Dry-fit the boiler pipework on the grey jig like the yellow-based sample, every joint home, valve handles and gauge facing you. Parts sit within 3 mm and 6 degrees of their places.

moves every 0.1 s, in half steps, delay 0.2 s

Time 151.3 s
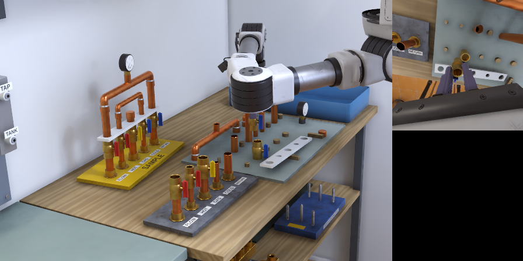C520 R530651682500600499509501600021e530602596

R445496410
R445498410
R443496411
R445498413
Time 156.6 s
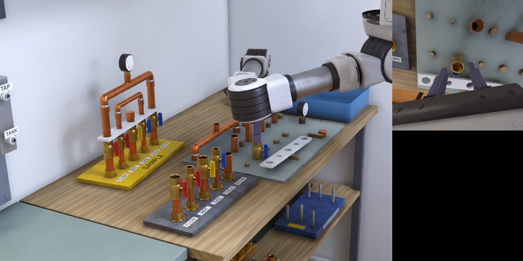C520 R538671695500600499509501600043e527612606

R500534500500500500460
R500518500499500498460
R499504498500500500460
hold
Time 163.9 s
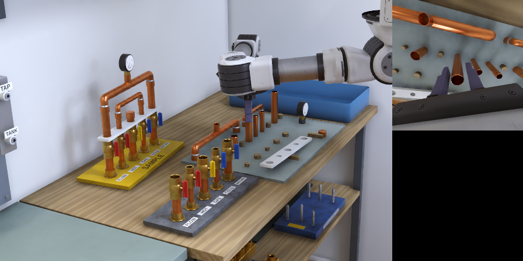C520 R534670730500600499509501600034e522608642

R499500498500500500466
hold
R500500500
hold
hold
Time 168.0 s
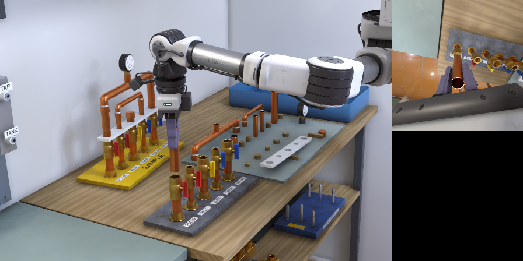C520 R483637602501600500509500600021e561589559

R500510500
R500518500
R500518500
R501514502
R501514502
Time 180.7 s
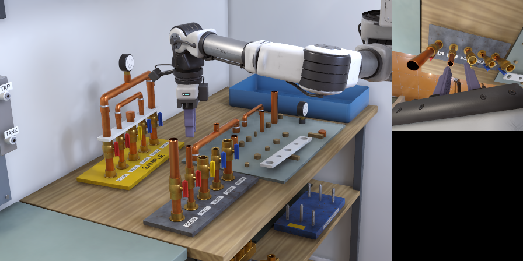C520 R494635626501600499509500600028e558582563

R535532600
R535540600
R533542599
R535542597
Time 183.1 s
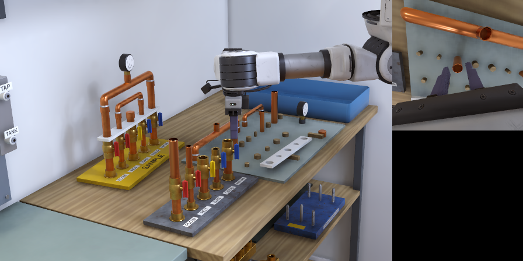C520 R522676710500600499509501600034e522600622

R500516500
hold
hold
R500500500500500500466
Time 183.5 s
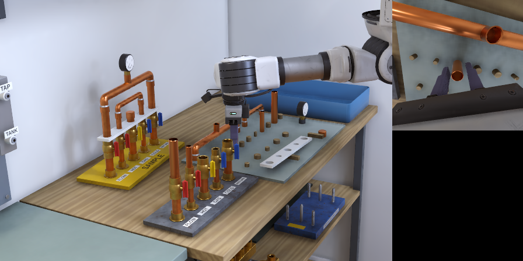C520 R522681710500600499509501600034e522602623

hold
hold
hold
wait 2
R499496498
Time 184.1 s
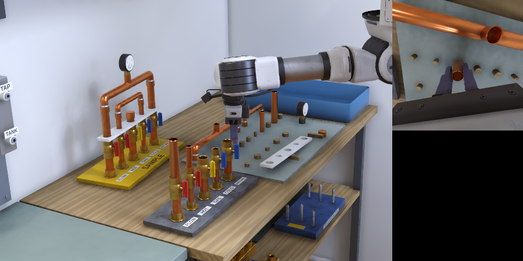C520 R522681710500600499509501600021e522602623

R499482498
R499464498
R497448487e498478480
R491440468
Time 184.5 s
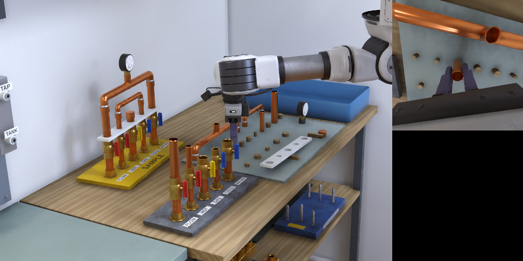C520 R522677710500600499509501600021e522600622

R484442445
R479446425
R476450415
R473456412
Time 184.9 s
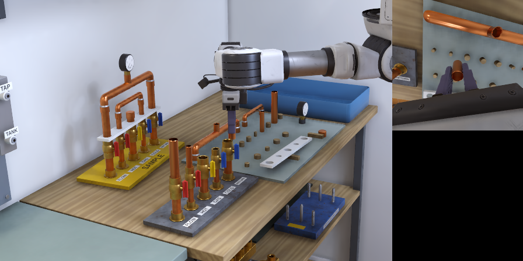C520 R518664699500600499509501600021e524593610

R472460410
R473462409
R473464409
R473464409e544492429
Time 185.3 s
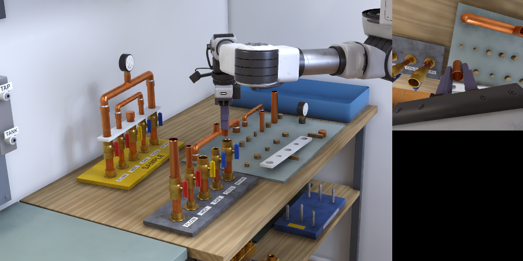C520 R513655679500600499509501600021e532588592

R472462407e548490431
R472464407
R472464407
R470468409
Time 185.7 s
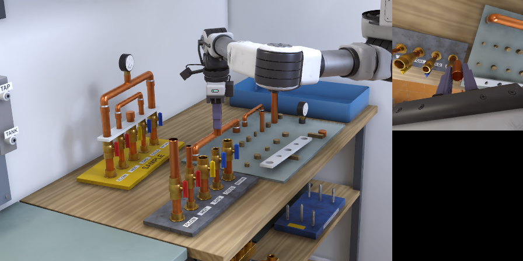C520 R507646657500600500509500600021e543585577

R471474406
R472482407
R476500418
R481516436
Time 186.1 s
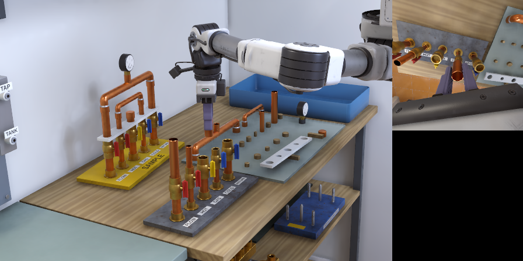C520 R501641637501600500509500600021e554583566

R488530462
R494534484
R499522496
R500508500
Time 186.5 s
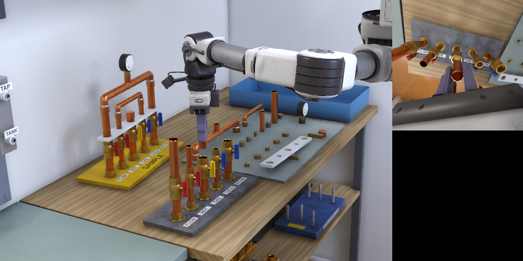C520 R499647630501600500509500600021e558587562

hold
hold
R500510500
R500518500
R500518500
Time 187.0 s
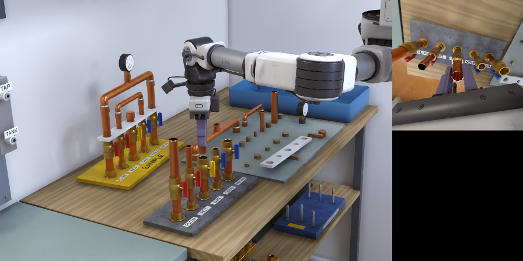C520 R499648630501600499509501600021e558587562

R500514500
R500514500
R500518500
R500520500
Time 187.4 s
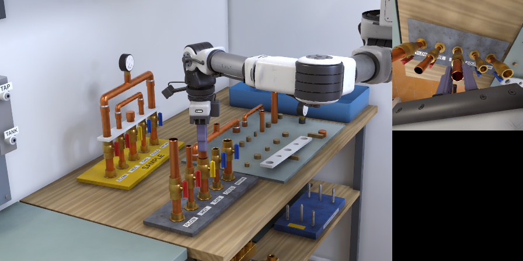C520 R499652630501600499509501600021e557589562

R500520500
R500512500
hold
hold
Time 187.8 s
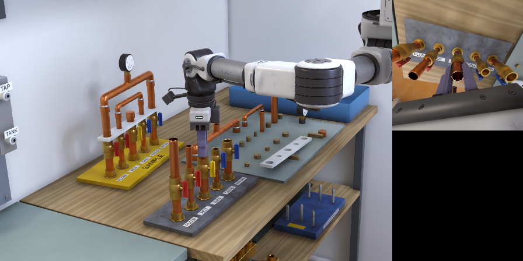C520 R499655630501600499509501600021e557591562

R500506500500500500514
hold
hold
hold
hold
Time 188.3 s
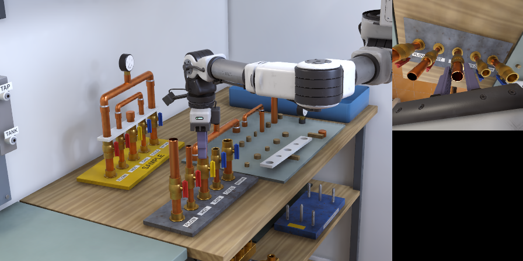C520 R499656630501600499509501600035e557591562

hold
R500486500
R500466500
R503446503
R504434510
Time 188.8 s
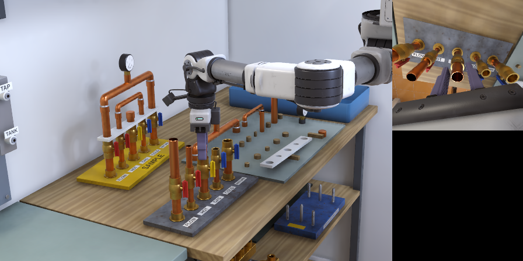C520 R499654630501600500509500600035e557589562

R509434522
R517442541
R526458563500500500492
R533478583
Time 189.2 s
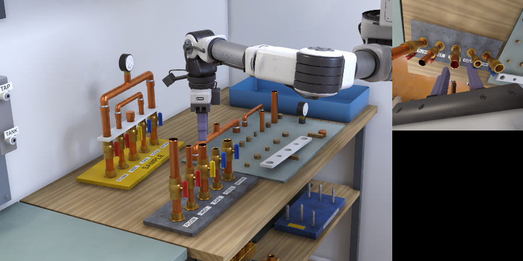C520 R501641633500600499509500600035e556582564

R538498595
R539510599
R539518596
R539524596502500499500
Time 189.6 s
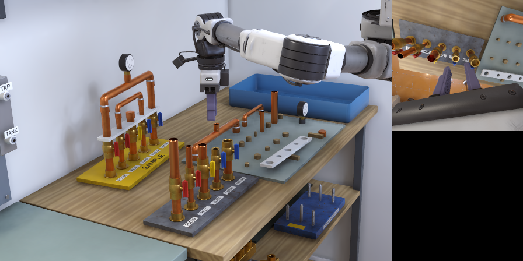C520 R507637651500600499509501600027e547579573

R539526596
R538526595
R538526595
R538526595
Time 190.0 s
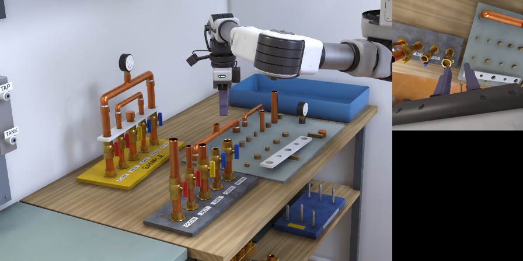C520 R515642672500600499508501600027e536580587

R539526596
R539526596
R538524595
R538524595
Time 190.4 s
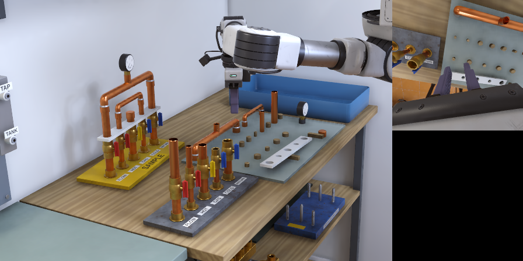C520 R523648693500600499508501600027e527582606

R538524595
R536526596
R538526597
R539526596
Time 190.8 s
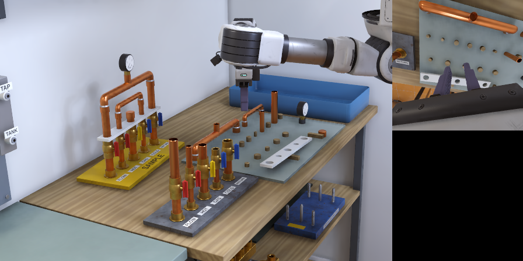C520 R531653713500600499508501600027e522584628

R538526595
R536526593
R537528590
R534530584
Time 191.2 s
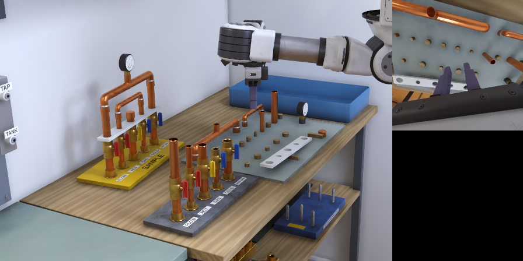C520 R539659734500600499508501600027e523588650

R524530564
R513528536
R505518514
R501508504
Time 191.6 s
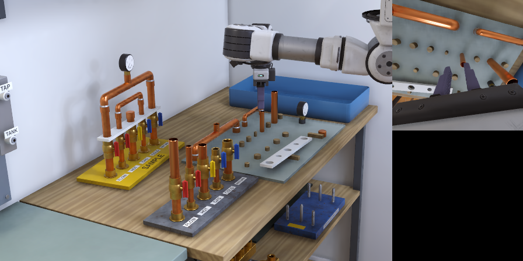C520 R545665750500600498508502600027e527593664

hold
hold
R500526500
R500552500
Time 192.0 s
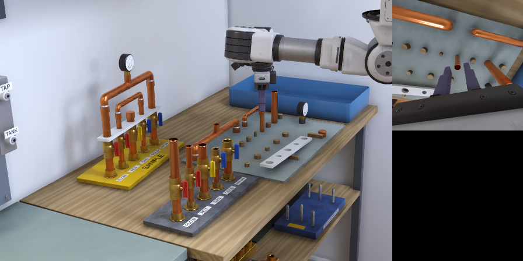C520 R546667751500600499508501600027e527593665

R500554500
R500538500500502500500
R500520500
R500506500
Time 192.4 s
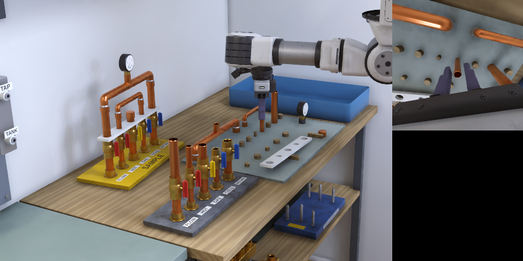C520 R546677751500600499509501600027e527598666

hold
R500500500500500500473
hold
hold
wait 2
